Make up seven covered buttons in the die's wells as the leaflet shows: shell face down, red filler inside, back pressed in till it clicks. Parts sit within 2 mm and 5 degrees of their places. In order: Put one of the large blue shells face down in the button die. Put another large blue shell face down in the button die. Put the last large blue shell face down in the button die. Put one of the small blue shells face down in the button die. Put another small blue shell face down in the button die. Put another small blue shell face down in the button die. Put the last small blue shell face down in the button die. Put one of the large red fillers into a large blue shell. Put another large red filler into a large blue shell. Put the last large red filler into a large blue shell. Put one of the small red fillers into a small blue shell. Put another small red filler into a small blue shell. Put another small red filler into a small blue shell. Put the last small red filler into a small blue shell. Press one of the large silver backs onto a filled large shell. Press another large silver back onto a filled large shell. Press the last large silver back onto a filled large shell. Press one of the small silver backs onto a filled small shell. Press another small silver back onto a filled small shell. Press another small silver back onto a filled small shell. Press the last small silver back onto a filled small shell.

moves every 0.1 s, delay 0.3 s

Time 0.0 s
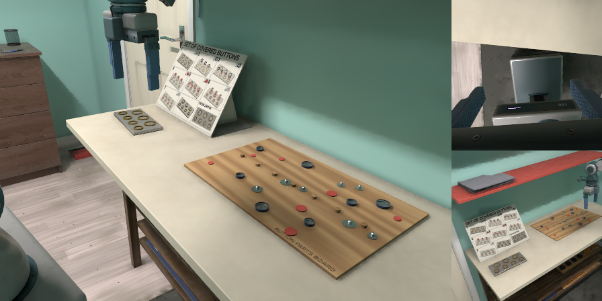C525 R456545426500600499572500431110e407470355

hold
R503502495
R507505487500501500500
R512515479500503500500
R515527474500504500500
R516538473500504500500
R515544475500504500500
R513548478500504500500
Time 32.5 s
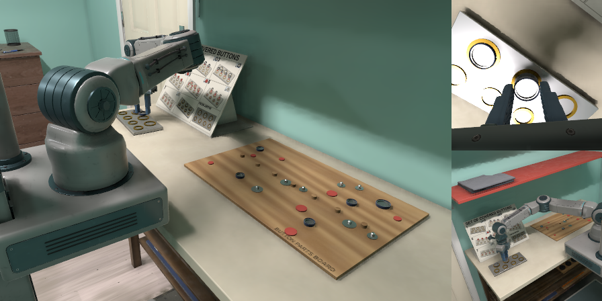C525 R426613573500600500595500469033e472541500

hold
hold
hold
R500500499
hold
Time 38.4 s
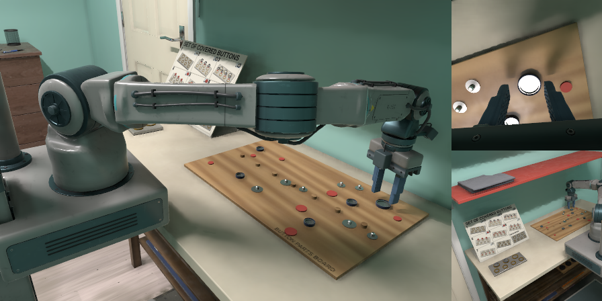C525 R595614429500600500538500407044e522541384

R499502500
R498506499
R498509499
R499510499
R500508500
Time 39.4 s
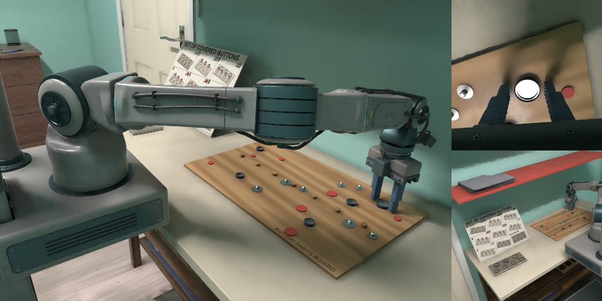C525 R595618429500600500538500407044e522543383

hold
hold
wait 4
R499496500500500500496
R499491500
R496485503
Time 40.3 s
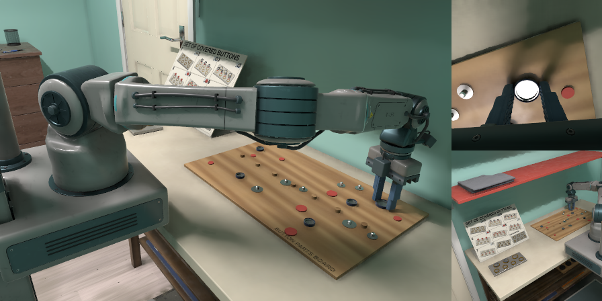C525 R595618429500600500538500407033e522543384

R488482509500498500500e497490494
R477482517500496500500e496489491
R467486524500494500500
R460492530500494501500
R456496533500494501500e498490498
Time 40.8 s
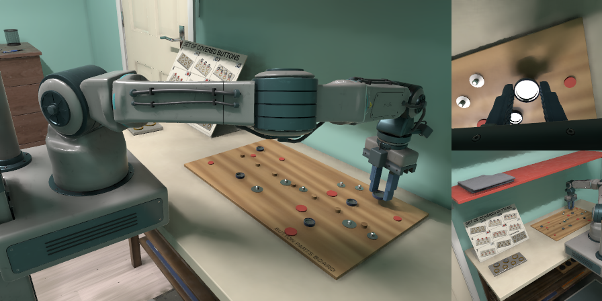C525 R593613431500600500539500408033e521540382

R455499534500493501500e498493499
R454500534500493501500e500494503
R454500535501493501500e501494506
R455500535501493500500e502494509
R455501534500493500500e503495512
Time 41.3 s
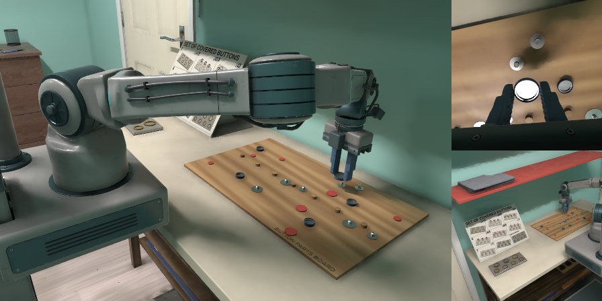C525 R571609448500600499550499413033e519534379

R454500535500494501500e505497517
R454500535500494501500e505497518
R455500534500493500500e505495521
R455500534500493500500e505495524
R455500535500493501500e506499529
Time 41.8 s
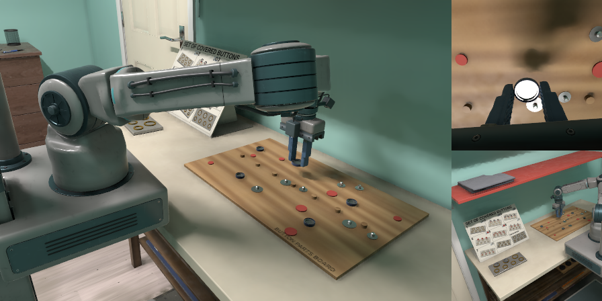C525 R548608467500600500560500420033e521531385

R455500535500493501500e506501531
R455500534500493500500e505500532
R454500534501494500500e503499536
R455500535501494500500e502499539
R455500535500493501500e501500541
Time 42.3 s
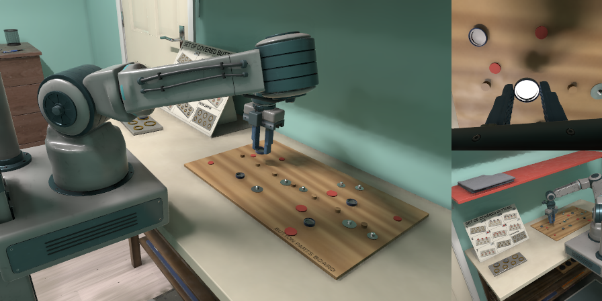C525 R525608485500600500569500428033e524529398

R455500534500493501500e499501543
R454500534500493500500e497502544
R455500534500493500500e494502547
R455500535500493500500e491502549
R455500535500494500500e489503548
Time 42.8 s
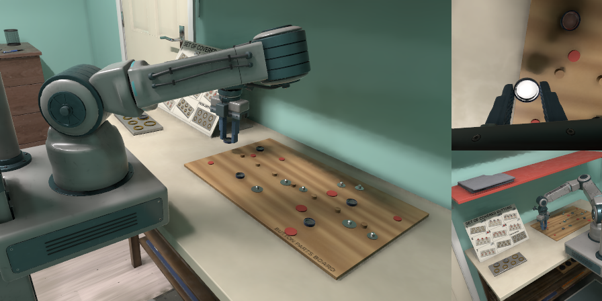C525 R502608503500600500577500436033e525529419

R455500534501494500500e486503547
R455500534501493500500e483504547
R455499534500493500500e480504547
R454499535500493501500e477505547
R455500535501494501500e475505545
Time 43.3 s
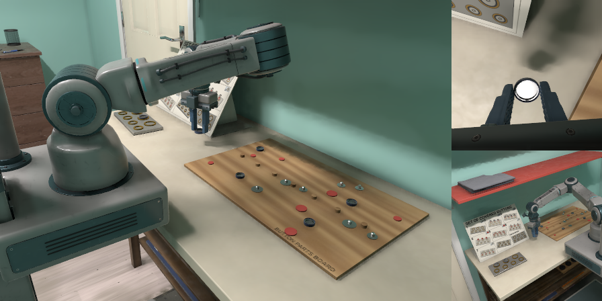C525 R479609522500600500584500446033e520530444

R455500534501494500500e472505544
R455500534501493500500e469506543
R454500535500493500500e466506541
R457501533500493500500e465507538
R460502530501493500500e466506533
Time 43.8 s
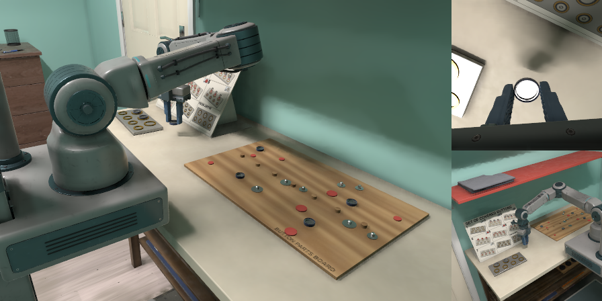C525 R457609540500600500590500456033e508532468

R467503525501494500500e472507525
R476505518501496500500
R485506511
R494507505
R499506501
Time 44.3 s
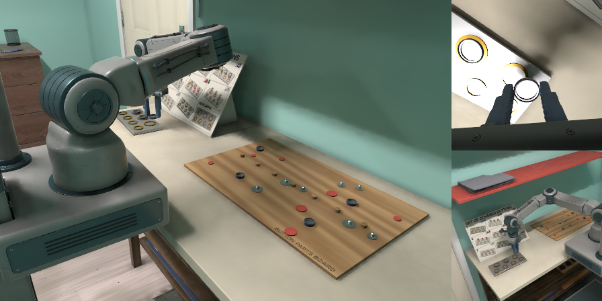C525 R437610556500600500594500467033e491536487

R501504499
R500502499
hold
hold
hold
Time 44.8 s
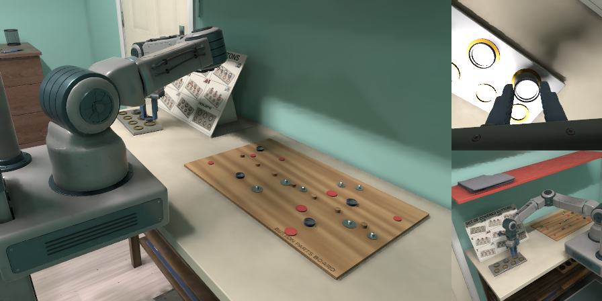C525 R435613558500600500595500468033e488538490

R501505501
R500509501
R500510501
R500507500
hold
R500501500
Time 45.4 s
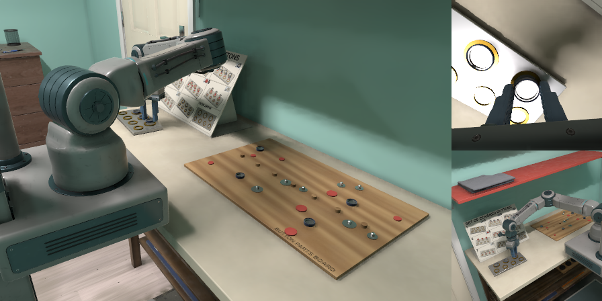C525 R435615558500600500595500468033e488539491

hold
hold
R500500499500500500514
R500500499500500500509
hold
hold
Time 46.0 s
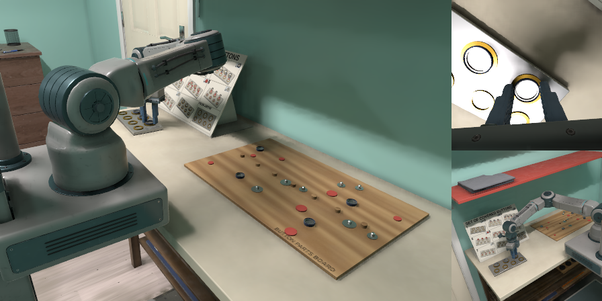C525 R434617558500600500595500468033e487540491

R500498500
R500494500e501500499
R502488499e502499499
R510485495500501500500e509494493
R520483490500502500500
R533487483500504500500
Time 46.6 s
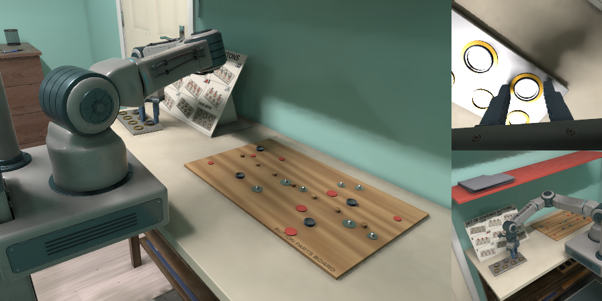C525 R434616558500600500595500468042e487539491

R541491478500505500500e531491471
R548495475500505500500e534494466
R550498474499505500500e533496464
R551499474499505500500e531497463
R550500474499505500500e528497462
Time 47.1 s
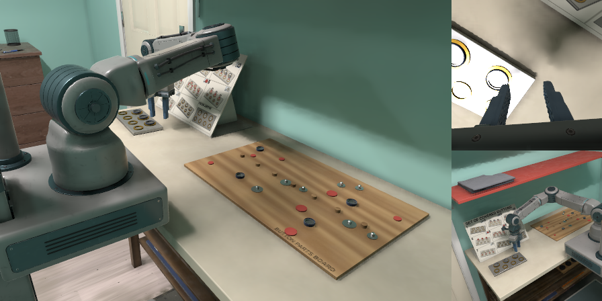C525 R447609551500600501593500463042e497535482

R550500474500505500500e526498461
R550500474500505500500e523497461
R550500474500505500500e521497460
R551501474499505500500e518498461
R551500475499505500500e516500462
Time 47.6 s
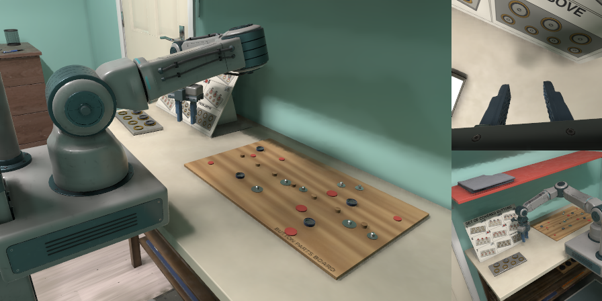C525 R472608538500600500589500455042e513533462

R550500475500505500500e513499464
R550500474500505500500e512500462
R550501474500505500500e510500463
R550503475500506500500e508502467
R549507475500505499500e506503471
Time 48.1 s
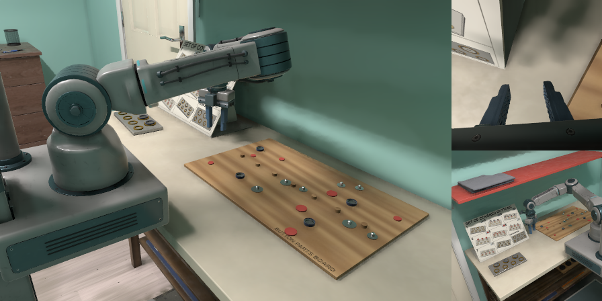C525 R498608524500600500585500447042e522532441

R544509478500505499500e505506475
R537510481500505500500e504508481
R526508486499504500500
R517506491
R508502496500501499500
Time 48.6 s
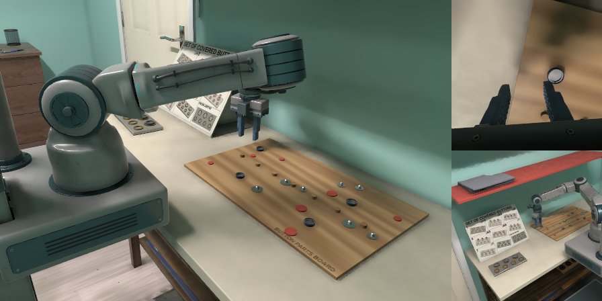C525 R522611510500600500580500440042e525534425

hold
hold
hold
R499504500500500500493
R498507500
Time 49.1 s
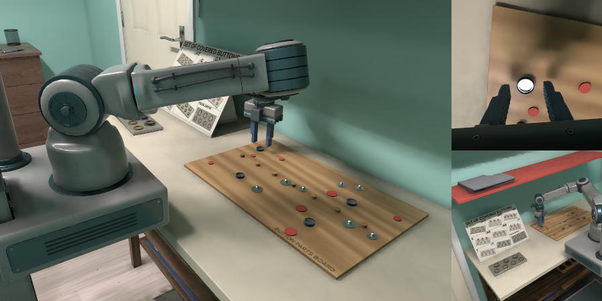C525 R530613506500600500577500436042e526535421

R498510500
R499509500
R500506499
hold
R500500500
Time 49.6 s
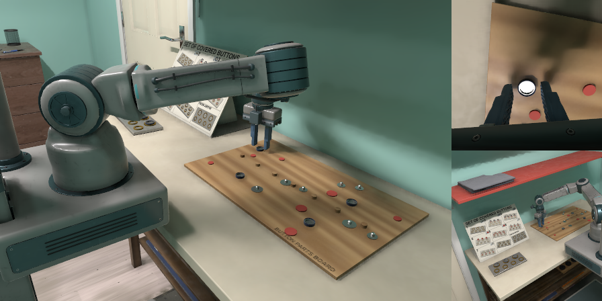C525 R530616506500600500577500436035e526536421

hold
R500500500500500500486
hold
hold
hold
R500498500500500500496
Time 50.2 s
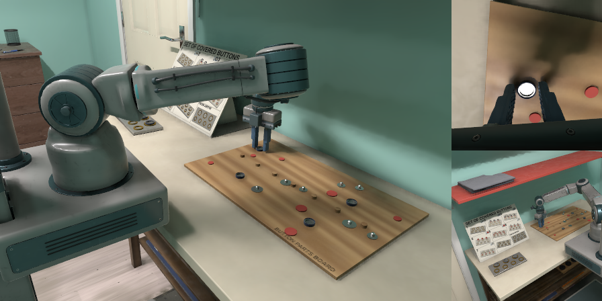C525 R530617506500600500577500436024e526537421

R500494500500500500505
R498488501e500498498
R490483505500499500500e499494502
R480482510500498500500e498492507
R467485516500497500500
R457490521500496500500
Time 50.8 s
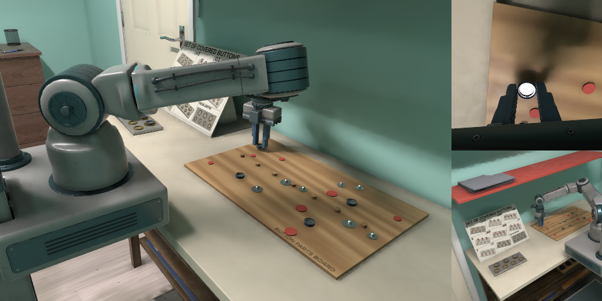C525 R529614506500600500577500436024e526536421

R452494525500496500500e494494530
R449498526500496501500e493500534
R448500527500496501500e491500536
R448500527500496501500e489501538
R449500528500496500500e487501539
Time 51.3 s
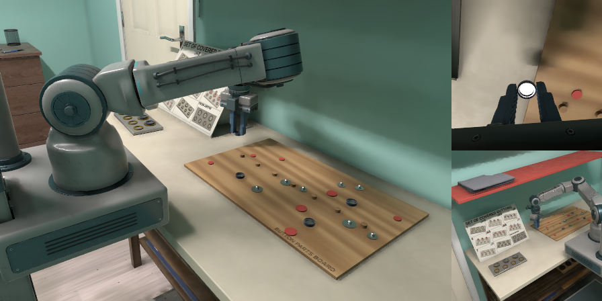C525 R510608516501600500581500441024e524532430

R450500528500496500500e484501541
R450500528500496500500e482503541
R449500528500496500500e479504542
R449500529501496501500e476503542
R450499530501496500500e474502540
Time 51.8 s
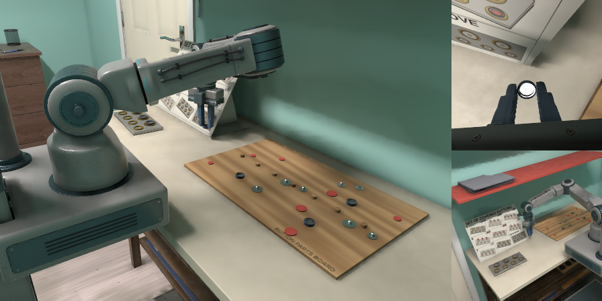C525 R484608531500600500585500447024e518532451

R450499529500496500500e471504540
R450499529500496500500e468506540
R451500530501497500500e465506539
R451500531501496500500e463505536
R451500531501496501500e460505535
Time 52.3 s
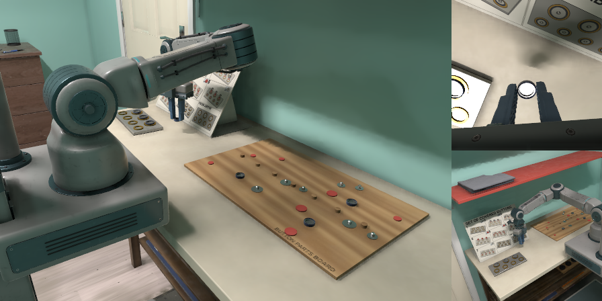C525 R458608547500600499588500453024e506534472

R451499531500496501500e457506533
R452499531501496500500e454508532
R451499532501496500500e451507529
R451500532501496500500e447507527
R453501532501496500500e444508524
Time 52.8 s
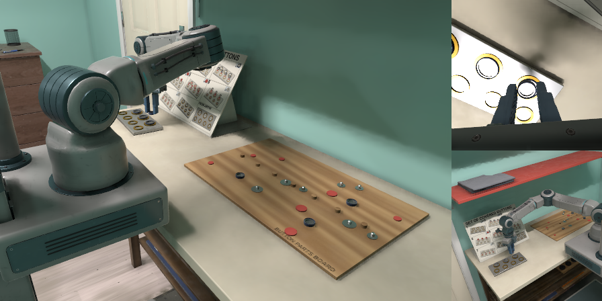C525 R434608563500600499591500459024e486537491

R456502530501496500500e444510520
R461502527501496500500e446511516
R470504521501497500500
R480505515
R491507508
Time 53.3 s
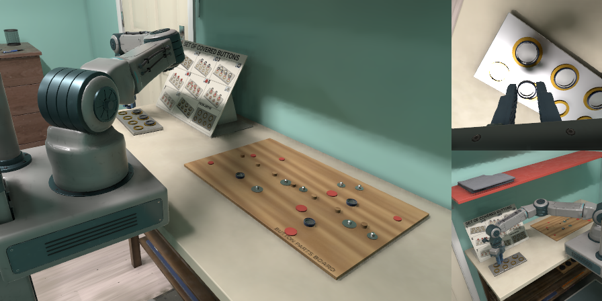C525 R410609580500600499594500466024e458541505

R497507503
R501506500
hold
R501501500
hold
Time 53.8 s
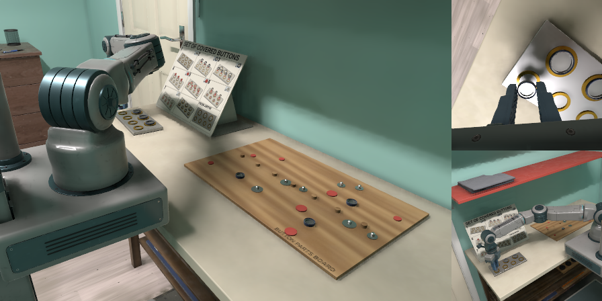C525 R403612586500600500595500468024e444545508

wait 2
R500505500
R501510500
R501511500
R501507500
R500504499
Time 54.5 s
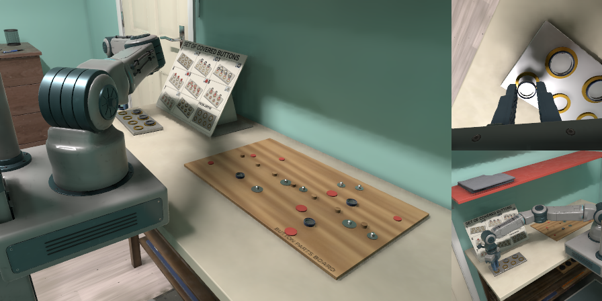C525 R403613586500600500595500468024e444546508

hold
R500500500
hold
hold
R500500500500500500515
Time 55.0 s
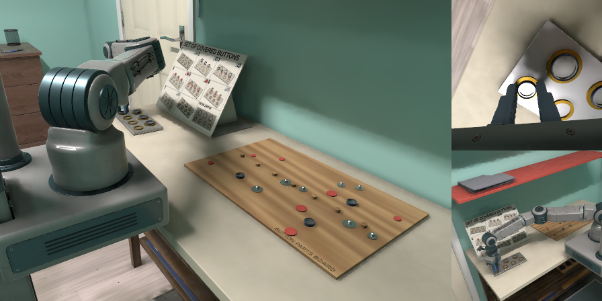C525 R403617586500600500595500468024e444547509

R500500500500500500511
hold
hold
R501498499
R501494499
R502488498
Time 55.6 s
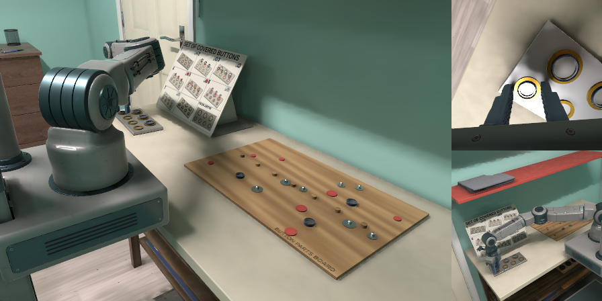C525 R403617586500600500595500468035e443547509

R507484492500501500500
R516482483500502500500e533486494
R527485472500504500500e550487489
R535490464500505500500e559487483
R539495459499505500500e561487477
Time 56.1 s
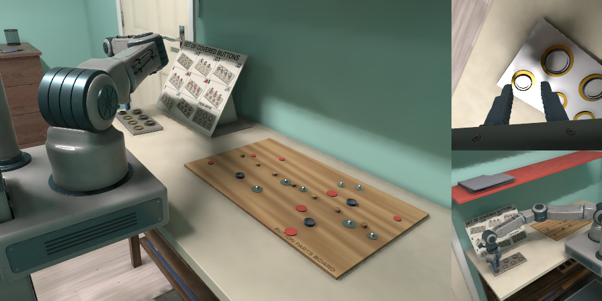C525 R405612583500600500594500467035e446544508

R541498456499505500500e558488474
R541500456499505500500e554488471
R541501455499505500500e551490468
R541501456499505500500e548490465
R541500456499505501500e545492463
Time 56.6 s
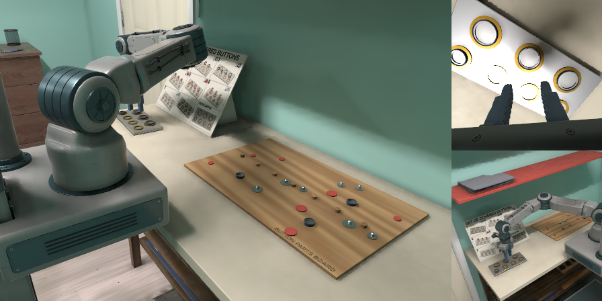C525 R423608564501600501591500459035e475537498

R542500456499505500500e543492460
R542500456499505500500e540493458
R541501456499505500500e537494456
R541501456499506500500e534493453
R541501456499506500500e531492450
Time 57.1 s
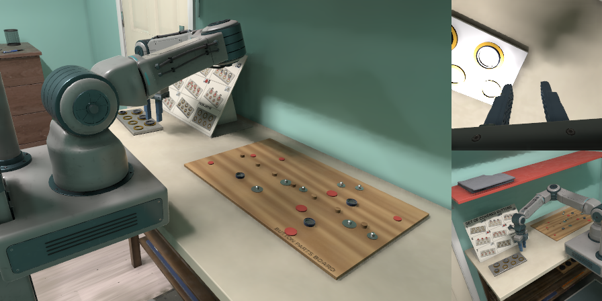C525 R443608541500600501587500451035e499532480

R541500456499505500500e528493448
R541500456499505500500e525494446
R541500456499505500500e521495445
R541500456500505500500e518496441
R541500457500505500500e514495440
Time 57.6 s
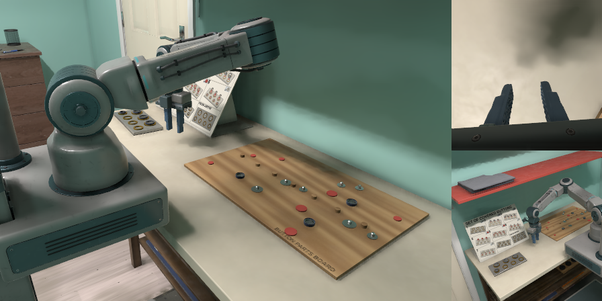C525 R464608518500600500582500443035e516529454

R541500457499505500500e509494441
R540500457499505500500e505495440
R540500456499505500500e501497440
R541501456500505500500e497498440
R540504457500505500500e494499442
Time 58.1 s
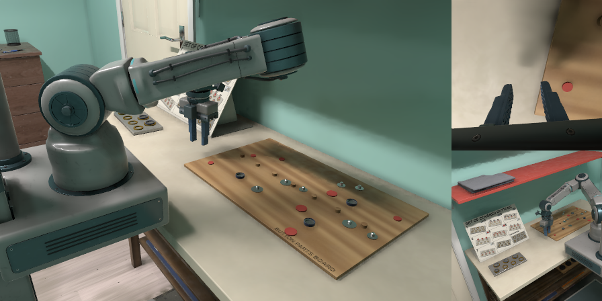C525 R482608497500600500577500437035e524526424

R539507458500505499500e491501446
R535510462499505499500e491504454
R530511468499505500500e492507463
R521509478500504500500
R514506486500503500500
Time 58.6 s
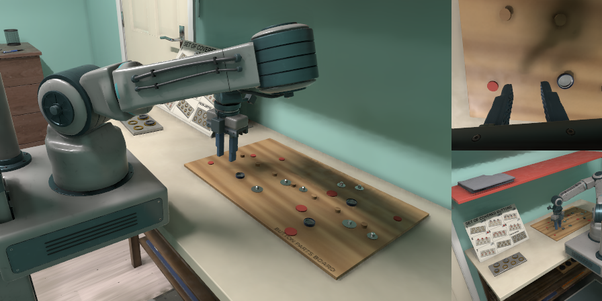C525 R504610472500600501571500429035e522525393

R506503494
R502501498
hold
hold
R499502499
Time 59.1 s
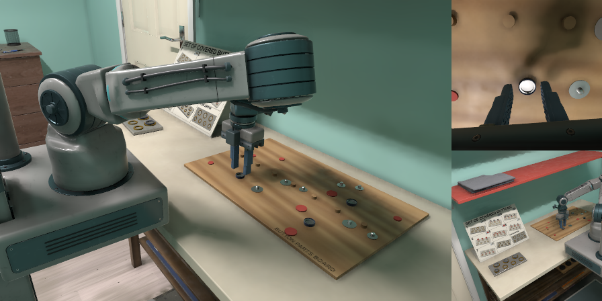C525 R512614463500600500567500426035e519528380

R499505498
R499508499
R500508500
R500506500
hold
hold
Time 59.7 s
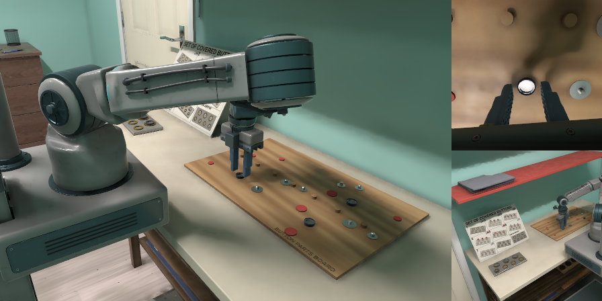C525 R512616463500600500567500426035e519528380

hold
R500500500500500500486
hold
hold
hold
R500496500
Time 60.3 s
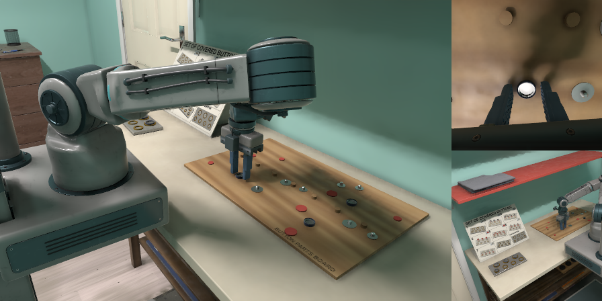C525 R512617463500600500567500426033e519529381

R500491500500500500495
R496486504e499493502
R489482512500498500500e501491510
R479483522500496500500e505492523
R471487530500495500500e508493536
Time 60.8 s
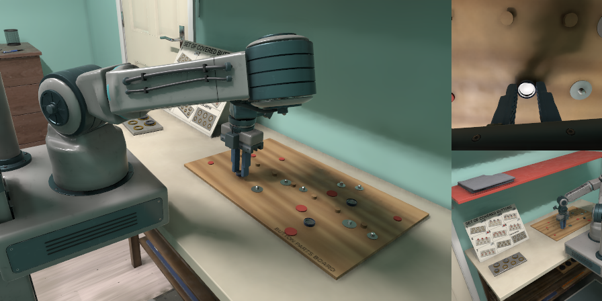C525 R512615463500600500567500426025e519528380

R464493537500495500500e511497546
R461497540500495500500e510500554
R460499541500494500500e508503557
R461499541500494500500e504503559
R460500541500494500500e500503561
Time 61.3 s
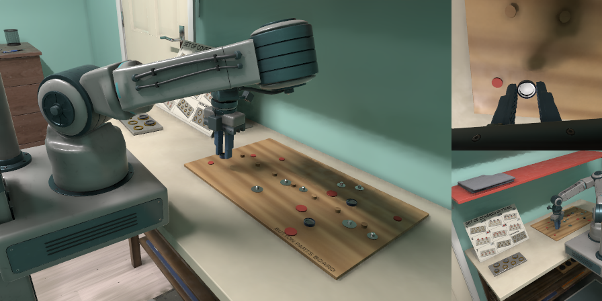C525 R498608477500600500572500431024e522524394

R460500542501495500500e496504560
R460500542501495501500e492505559
R460499541501495501500e489504556
R460500541500494500500e485505557
R460500541500494500500e481506556
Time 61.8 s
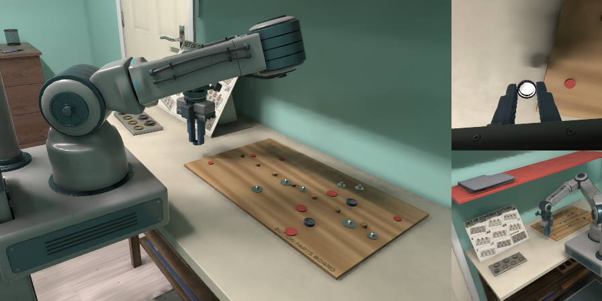C525 R478608499500600500579499438024e524526425

R460500541501494500500e477505554
R460499541501495500500e475506551
R460499541501495500500e472507549
R460500542501494500500e470507546
R460500542501494500500e467508544
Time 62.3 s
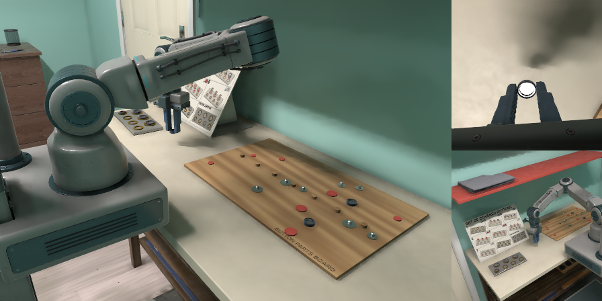C525 R458608521500600500584500447024e515528455

R460499541500494500500e464508542
R460499541500495500500e462507539
R460499541501495501500e460508537
R460500541501495500500e458509534
R460500542501494500500e455511532
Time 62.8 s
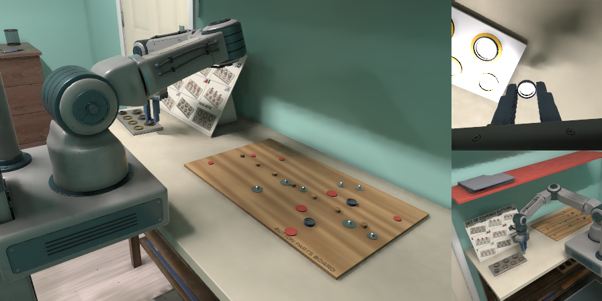C525 R438608543500600499589499455024e499532479

R461502540501494500500e454509528
R465503537501494500500e455509524
R472504530501495500500e462510518
R479505522e472511512
R488506513501498500500e484507506
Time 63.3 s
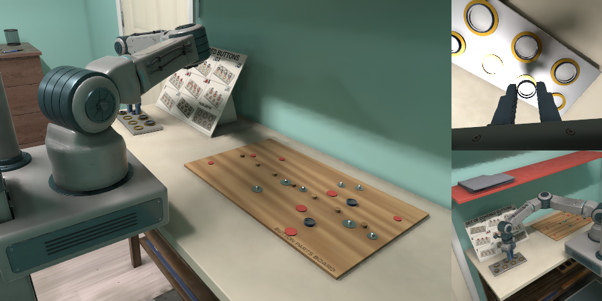C525 R418609564500600499593500464024e477537497

R496507506
R500507501
R501505500
hold
hold
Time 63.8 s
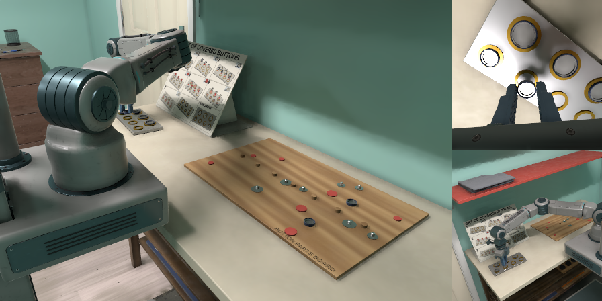C525 R411612572500600500595500469024e463541504

hold
R500505500
R499509501
R499510501
R500506500
R500503499
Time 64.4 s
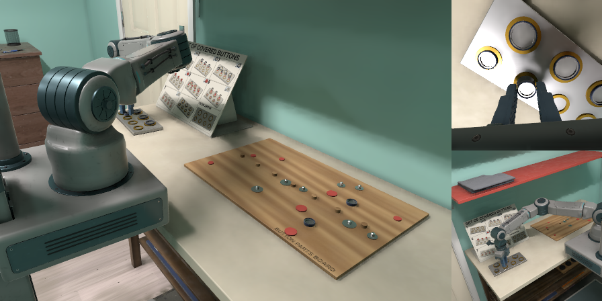C525 R411614572500600500595500468024e463542504

hold
R500500500
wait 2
R500500500
R500500500500500500514
R500500500500500500511
hold
